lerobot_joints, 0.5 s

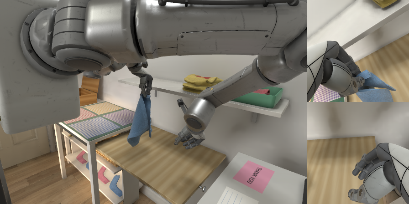R joints 72 74 -102 121 -149 28 -52, 493 -198 930, -8 62 -78, 95 -20 -25, 30, tips 15 28 134, 25 74 135, 6 74 135, -11 74 131. L joints 61 36 -65 135 39 -116 104, 522 52 1077, -3 0 -100, -98 -17 3, 0, tips 19 -49 131, 19 -64 136, 6 -62 135, -11 -56 131. Torso joints 817. Base. Camera -69 -563 1299, 70 66 -29, 69 -72 2
{"right_j1.pos": 72.2, "right_j2.pos": 74.0, "right_j3.pos": -102.1, "right_j4.pos": 121.4, "right_j5.pos": -148.7, "right_j6.pos": 28.0, "right_j7.pos": -52.4, "right_grip.pos": 29, "right_thumb_x.pos": 14.8, "right_thumb_y.pos": 27.7, "right_thumb_z.pos": 134.2, "right_index_x.pos": 24.9, "right_index_y.pos": 73.8, "right_index_z.pos": 135.4, "right_middle_x.pos": 6.4, "right_middle_y.pos": 73.8, "right_middle_z.pos": 135.4, "right_ring_x.pos": -11.2, "right_ring_y.pos": 74.2, "right_ring_z.pos": 131.4, "left_j1.pos": 61.1, "left_j2.pos": 35.8, "left_j3.pos": -64.8, "left_j4.pos": 135.4, "left_j5.pos": 39.2, "left_j6.pos": -115.7, "left_j7.pos": 104.0, "left_grip.pos": 0, "left_thumb_x.pos": 18.5, "left_thumb_y.pos": -48.7, "left_thumb_z.pos": 130.9, "left_index_x.pos": 19.2, "left_index_y.pos": -64.0, "left_index_z.pos": 135.6, "left_middle_x.pos": 6.3, "left_middle_y.pos": -61.8, "left_middle_z.pos": 135.3, "left_ring_x.pos": -11.0, "left_ring_y.pos": -55.7, "left_ring_z.pos": 131.2, "t1.pos": 817.3, "forward.pos": 0.0, "left.pos": 0.0, "turn_left.pos": 0.0}

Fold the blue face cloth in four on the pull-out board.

{"right_j1.pos": 72.2, "right_j2.pos": 74.0, "right_j3.pos": -102.2, "right_j4.pos": 121.4, "right_j5.pos": -148.7, "right_j6.pos": 28.0, "right_j7.pos": -52.4, "right_grip.pos": 28, "right_thumb_x.pos": 15.2, "right_thumb_y.pos": 28.0, "right_thumb_z.pos": 134.3, "right_index_x.pos": 24.9, "right_index_y.pos": 73.8, "right_index_z.pos": 135.4, "right_middle_x.pos": 6.5, "right_middle_y.pos": 74.6, "right_middle_z.pos": 135.3, "right_ring_x.pos": -11.3, "right_ring_y.pos": 74.7, "right_ring_z.pos": 131.5, "left_j1.pos": 61.2, "left_j2.pos": 35.7, "left_j3.pos": -64.8, "left_j4.pos": 135.4, "left_j5.pos": 39.2, "left_j6.pos": -115.7, "left_j7.pos": 104.0, "left_grip.pos": 0, "left_thumb_x.pos": 21.5, "left_thumb_y.pos": -76.2, "left_thumb_z.pos": 115.7, "left_index_x.pos": 21.7, "left_index_y.pos": -39.6, "left_index_z.pos": 124.7, "left_middle_x.pos": 5.9, "left_middle_y.pos": -49.8, "left_middle_z.pos": 129.9, "left_ring_x.pos": -11.0, "left_ring_y.pos": -56.2, "left_ring_z.pos": 131.3, "t1.pos": 817.3, "forward.pos": 0.0, "left.pos": 0.0, "turn_left.pos": 0.0}
